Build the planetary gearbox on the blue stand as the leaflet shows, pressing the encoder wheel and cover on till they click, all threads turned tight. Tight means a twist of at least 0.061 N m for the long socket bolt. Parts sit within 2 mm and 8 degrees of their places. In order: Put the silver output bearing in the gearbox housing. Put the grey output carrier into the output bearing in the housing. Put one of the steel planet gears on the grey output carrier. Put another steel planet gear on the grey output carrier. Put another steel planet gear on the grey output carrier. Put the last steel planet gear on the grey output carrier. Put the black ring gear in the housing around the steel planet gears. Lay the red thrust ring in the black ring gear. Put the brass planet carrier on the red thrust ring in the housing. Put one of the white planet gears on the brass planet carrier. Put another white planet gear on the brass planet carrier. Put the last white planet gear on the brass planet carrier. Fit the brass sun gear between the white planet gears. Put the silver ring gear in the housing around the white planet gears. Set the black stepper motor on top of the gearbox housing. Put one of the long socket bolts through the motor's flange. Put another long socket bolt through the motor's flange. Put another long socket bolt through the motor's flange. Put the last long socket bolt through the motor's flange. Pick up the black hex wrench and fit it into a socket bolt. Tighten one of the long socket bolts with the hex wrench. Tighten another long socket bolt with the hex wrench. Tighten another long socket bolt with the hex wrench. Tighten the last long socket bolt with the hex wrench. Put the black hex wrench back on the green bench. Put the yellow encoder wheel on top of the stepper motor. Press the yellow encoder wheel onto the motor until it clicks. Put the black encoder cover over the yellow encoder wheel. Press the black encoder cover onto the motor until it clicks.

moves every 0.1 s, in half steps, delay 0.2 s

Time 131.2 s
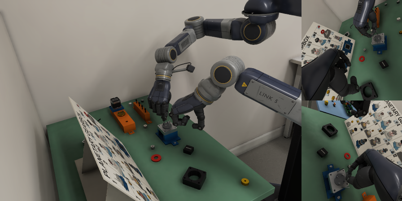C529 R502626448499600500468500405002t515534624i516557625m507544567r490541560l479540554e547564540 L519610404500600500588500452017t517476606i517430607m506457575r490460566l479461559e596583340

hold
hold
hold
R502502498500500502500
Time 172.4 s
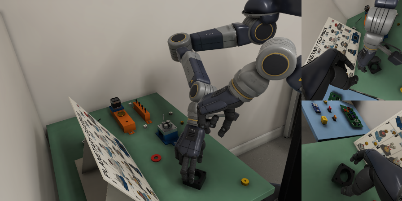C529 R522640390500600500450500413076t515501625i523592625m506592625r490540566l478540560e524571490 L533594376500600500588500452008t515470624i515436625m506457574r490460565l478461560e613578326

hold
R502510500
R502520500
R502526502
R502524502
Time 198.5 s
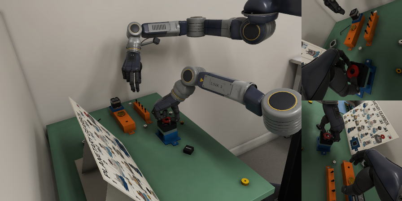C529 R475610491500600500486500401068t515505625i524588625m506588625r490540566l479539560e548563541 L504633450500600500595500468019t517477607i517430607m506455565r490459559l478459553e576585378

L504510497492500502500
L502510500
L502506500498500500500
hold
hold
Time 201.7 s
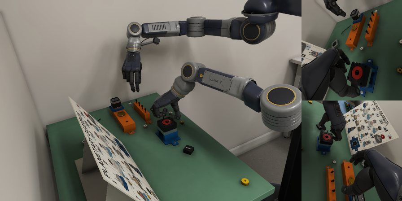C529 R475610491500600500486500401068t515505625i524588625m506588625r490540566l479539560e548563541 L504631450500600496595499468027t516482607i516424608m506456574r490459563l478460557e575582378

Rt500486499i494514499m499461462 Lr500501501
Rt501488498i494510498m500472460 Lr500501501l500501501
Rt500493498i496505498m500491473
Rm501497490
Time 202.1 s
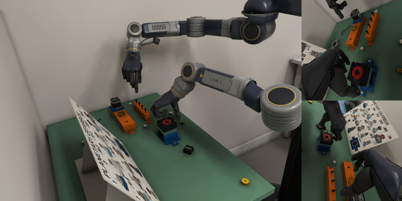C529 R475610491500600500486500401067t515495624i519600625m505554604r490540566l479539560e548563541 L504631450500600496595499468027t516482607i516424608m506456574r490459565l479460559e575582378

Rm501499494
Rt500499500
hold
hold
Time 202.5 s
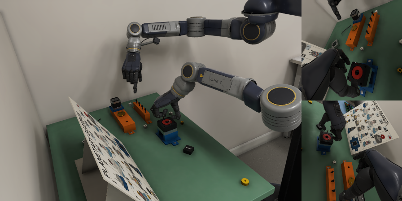C529 R475610491500600500485500401071t515488623i515605623m506544578r490540566l479539560e548563541 L504631450500600496595499468027t516482607i516424608m506456574r490460566l478461560e575582378

hold
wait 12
R493510497500504500500t500510502i500491502 L504486499
R483524495500512500500t500516502i500482498 L504474497
R466542492500520500500t500516498i500483496 L504470491
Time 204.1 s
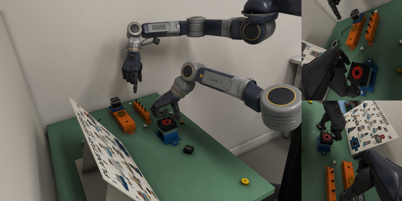C529 R475610491500600500485500401071t515488623i515605623m506543575r490540566l479539560e548563541 L504630450500600496595499468027t516482607i516424608m506456574r490460566l478461560e575582378

R451556489500526500500t500512493i500486487 L508470478500502500500
R442568487500530502500t500511486i500490485e475528468 L517470454502506500500
R440572487500534502500t501510485i500497492e473526465 L527470428502508500500
R445568488500532502500t500505491i500497495 L533470410502508500500
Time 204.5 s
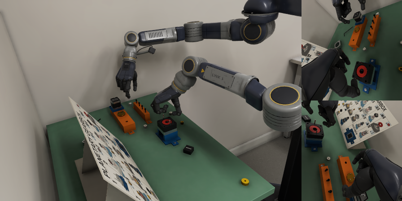C529 R466621490501600499469500405040t515507620i515582615m506543575r490540566l479539560e545568538 L505624447499600496594499466027t516482607i516424608m506456574r490460566l478461560e575580376

R451560489500528502500t499502498i500499500 L536466401502510500500e538500413
R462544493500522502500t500506500i501493498m500500498r500500498l500500498 L535466399502512498500e544496414
R476526494500514502500t500503499i500498499m500500499r500501500l500500499 L535466399502512498500
R489510498t501507498i501494498m500500497r500500498l500500498 L534466404502510498500
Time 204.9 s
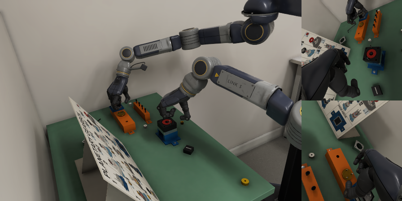C529 R454635487501600499449500414030t515515609i516578609m506543575r490540566l479539560e539574530 L511617427499600498592500460027t516482607i516424608m506456574r490460566l478461560e581581358

R500502498500502502500t501498498i500503500m500500501r500500501l500500501 L532470412502508500500
L524478436502506500500
L516486458502504498500e522494475
L508492480
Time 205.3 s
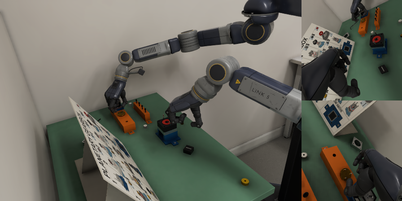C529 R451638487500600500445500416025t516519607i516575607m506543573r490540565l479539559e538575527 L518611407499600500589501454027t516482607i516424608m506456574r490460566l478461560e593582343

L503496493500502500500
hold
hold
hold
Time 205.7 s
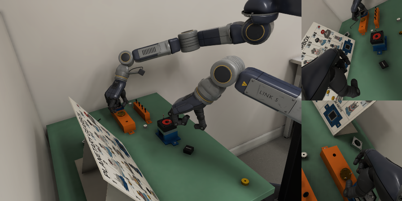C529 R451638487500600500445500416028t516517607i516577608m506543574r490540566l478539559e538575527 L519610404500600500588500452027t516482607i516424608m506456574r490460566l478461560e596581339

hold
R504496499
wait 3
R506506499
R506516499
R506522499502500500500
R506522499
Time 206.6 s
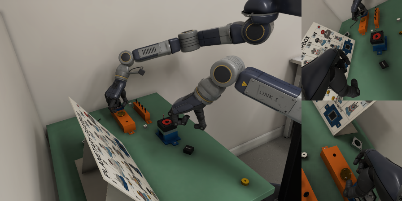C529 R452638487500600500445500416028t516517607i516577608m506543574r490540566l478539559e538576527 L519610404500600500588500452027t516482607i516424608m506456574r490460566l478461560e596581339

R504520499
R502516500
hold
R504500499
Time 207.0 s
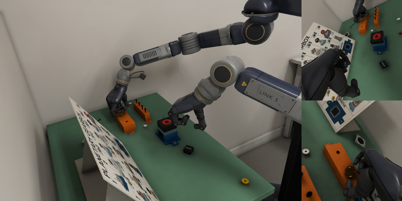C529 R452644487500600500445500416028t516517607i516577608m506543574r490540566l478539559e538578526 L519610404500600500588500452027t516482607i516424608m506456574r490460566l478461560e596581339

hold
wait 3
Rt500505500i500495500
hold
Ri500495500
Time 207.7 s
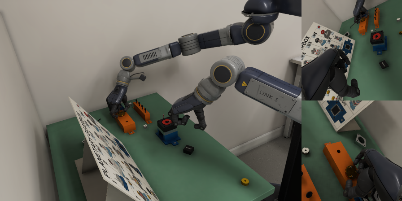C529 R452645487500600500445500416028t516517607i516577607m506543574r490540566l478539559e538579526 L519610404500600500588500452027t516482607i516424608m506456574r490460566l478461560e596581339

Rt501503500i501495500
Ri501495500
Rt500499500i500498500
Rm500500499
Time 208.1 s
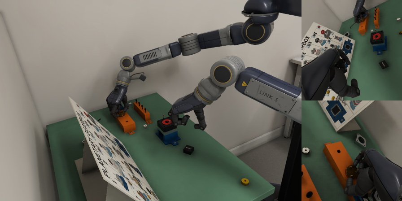C529 R452645487500600500445500416020t517522607i517571607m506543574r490540566l478539559e538579526 L519610404500600500588500452027t516482607i516424608m506456574r490460566l478461560e596581339

Rt499502499i500497499m500500497r500500497l500500497
Rt500502499l501500497
Rt501504499i501496499m500500497r500500497
Rm500500497r500500497l501501498
Rt500504499m500500497l500500498
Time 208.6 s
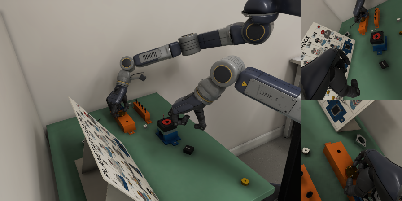C529 R452645487500600500445500416020t516522606i517570607m506543572r490540563l479539557e538579526 L519610404500600500588500452027t516482607i516424608m506456574r490460566l478461560e596581339

Ri500495499m500500497r500500497l500500498
R502492498t500503499m500500497r500501497l500500498
R502478498
R504464497m500501498l500501498
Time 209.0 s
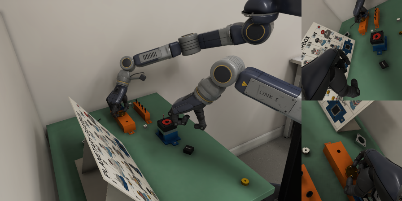C529 R452645487500600500445500416019t517522607i517570608m506544568r490540560l479540554e538579526 L519610404500600500588500452027t516482607i516424608m506456574r490460566l478461560e596581339

R506454499
R511448496m500501498r500501499e503470516
R522440486e509466523
R536436475e518466531
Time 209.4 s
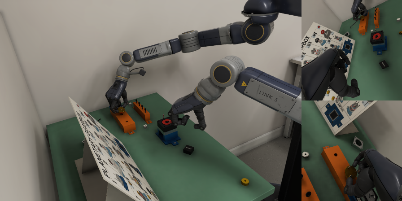C529 R453637487500600501445500416019t517522607i517570608m506545565r490541558l478541552e539576528 L519610404500600500588500452027t516482607i516424608m506456574r490460566l478461560e596581339

R554436463e523464536
R568444454e528464537 L504500499
R577456448e527468533
R583472443e523476526
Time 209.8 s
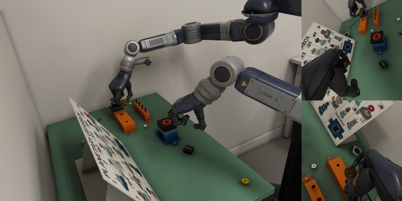C529 R461624481500600501445500416020t517522607i517570608m506545564r490542558l478541552e543568535 L519610404500600500588500452027t516482607i516424608m506456574r490460566l478461560e596581339

R584486441e518478519
R584496441e518478517
R585502443e513480512
R583508443e503480504
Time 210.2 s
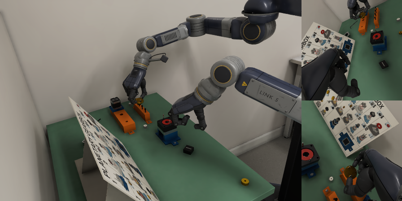C529 R479619468500600501445500416020t517522607i517570608m506545564r490542558l478541552e549562542 L519610404500600500588500452027t516482607i516424608m506456574r490460566l478461560e596581339

R583520443e498484498
R574526449
R561532457
R541530471
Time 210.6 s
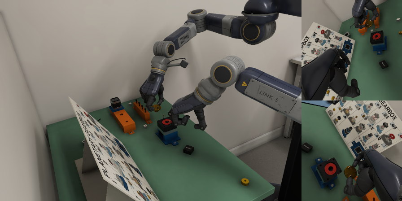C529 R496623456500600501445500416020t517522607i517570608m506545564r490542558l478541552e550557543 L519610404500600500588500452027t516482607i516424608m506456574r490460566l478461560e596582339

R524524485
R511514494
R506506497
hold
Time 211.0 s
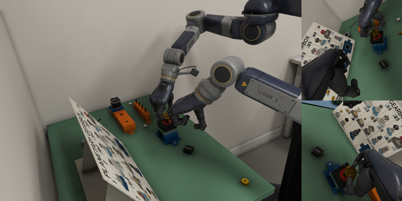C529 R503629451500600500445500416020t517522607i517570608m506545564r490542558l478541552e549558542 L519610404500600500588500452027t516482607i516424608m506456574r490460566l478461560e596582339

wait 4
R502500502
hold
R502498500
hold
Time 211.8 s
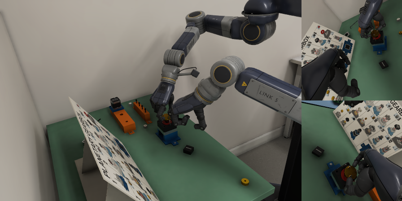C529 R504629451500600500445500416020t517522607i517570608m506545564r490542558l478541552e549559542 L519610404500600500588500452027t516482607i516424608m506456574r490460566l478461560e596582339

hold
R500500500495500493500
R500504500489500486500
R500506502487500484500e507524505
R500504502487500486500
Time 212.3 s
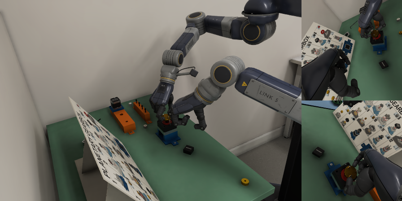C529 R503630451504600498445500416020t517522607i517570608m506545564r490542558l478541552e549560542 L519610404500600500588500452027t516482607i516424608m506456574r490460566l478461560e596582339

R500502500
R502502500
hold
R504500499500500500500
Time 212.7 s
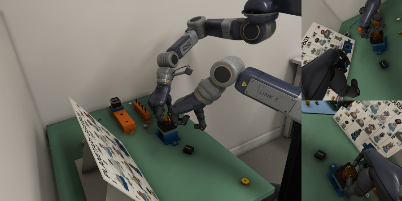C529 R503631451512599491445498416020t517522607i517570608m506545564r490542558l478541552e551565543 L519610404500600500588500452027t516482607i516424608m506456574r490460566l478461560e596581339

hold
R502500500
hold
R502500500
hold
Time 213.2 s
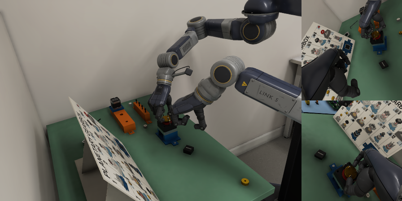C529 R503632451512599491445499416020t517522607i517570608m506545564r490542558l478541552e551565543 L519610404500600500588500452027t516482607i516424608m506456574r490460566l478461560e596581339

R504502499t499503499i501495497
hold
R504500497
R502500500
hold
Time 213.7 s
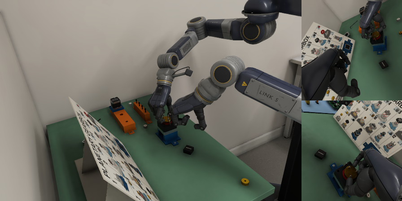C529 R503632451512599491445499416020t516522607i517569607m506545564r490542558l478541552e551566543 L519610404500600500588500452027t516482607i516424608m506456574r490460566l478461560e596581339

R502500500
R502502500
R502508500
R502512500
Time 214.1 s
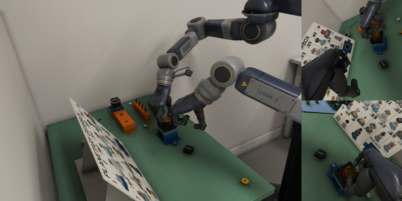C529 R503633451512599491445499416020t516522607i517569607m506545564r490542558l478541552e551566543 L519610404500600500588500452027t516482607i516424608m506456574r490460566l478461560e596581339

R504510499
hold
hold
hold
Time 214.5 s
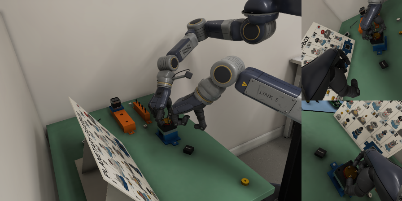C529 R503635451512599491445498416020t516522607i517569607m506545564r490542558l478541552e551568543 L519610404500600500588500452027t516482607i516424608m506456574r490460566l478461560e596581339

Rt500502499i501496499
Rt500501500i500499500
Rt500499500i500501500
Rt500497500i500502500
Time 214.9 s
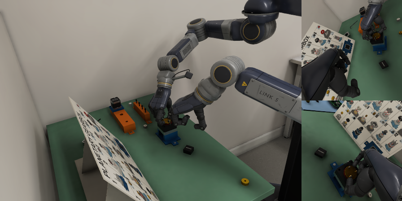C529 R503635451512599491445499416020t516522607i517570607m506545564r490542558l478541552e551568543 L519610404500600500588500452027t516482607i516424608m506456574r490460566l478461560e596581339

Rt500496501i500504500
Rt499496500i499505500m500499503r500500502l500500502
Rt500498500m500499506l500499504
Rt500499499m500499507r500497504
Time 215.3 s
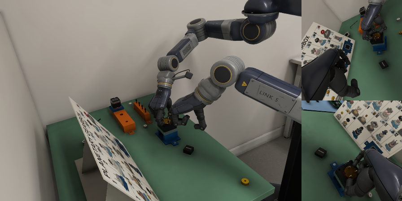C529 R503635451512599491445499416023t516520607i517572607m506545564r490542558l478541552e551568543 L519610404500600500588500452027t516482607i516424608m506456574r490460566l478461560e596581339

R502496498i500501500m500500506r500497504l500500503
R502488498m500500504l500500502
R502476500r500500502
R502464500l500500501
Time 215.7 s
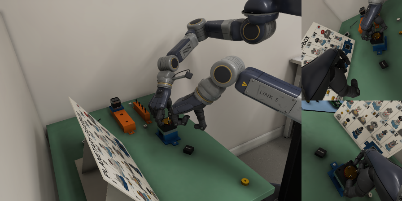C529 R503635451512599491445499416027t516518607i516576607m506543571r490539562l478540556e551568543 L519610404500600500588500452027t516482607i516424608m506456574r490460566l478461560e596581339

R502458500m500500501r500501502l501500501e498476502
R504464499r500501502l501499502e496474499
R504474499l500500501e498488498
R502486500l500499501e498494498
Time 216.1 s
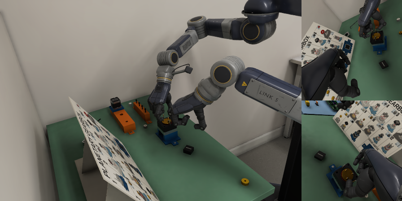C529 R503628451512599491445499416027t516518607i516576607m506544574r490539564l478540558e551564544 L519610404500600500588500452027t516482607i516424608m506456574r490460566l478461560e596581339

R502496500e498500498
hold
hold
hold
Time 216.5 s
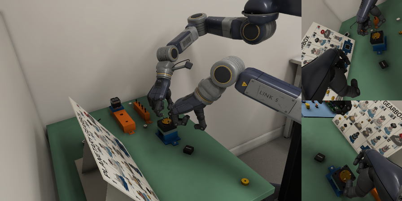C529 R503625451512599491445499416027t516518607i516576607m506544574r490540566l478539559e551562544 L519610404500600500588500452027t516482607i516424608m506456574r490460566l478461560e596582339

Rt501499504i499503506
Rt503491512i498512514
Rt502481516i499523515
Rt498475512i500524509
Rt497480504
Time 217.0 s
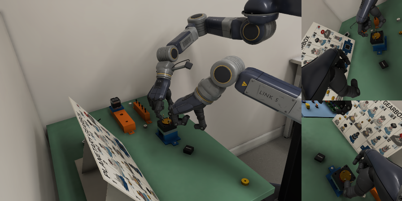C529 R503625451512599491445499416037t518512615i514585619m506544574r490540566l479539560e551562544 L519610404500600500588500452027t516482607i516424608m506456574r490460566l478461560e596581339

Rt499490500i501506500
Rt499496499
hold
R502496500500498500500t499508501i500497501
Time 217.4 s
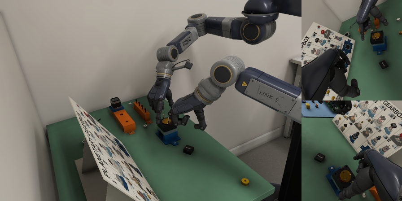C529 R503625451512599491445499416071t516489623i515606624m506544574r490540566l479539560e551562544 L519610404500600500588500452027t516482607i516424608m506456574r490460566l478461560e596581339

R497486505500492502500t500511501i500489501
R488478511501484504500t500513501i500488501
R476480521503476506500t500512500i500489500
R465490527503470506500t499512500i499490500
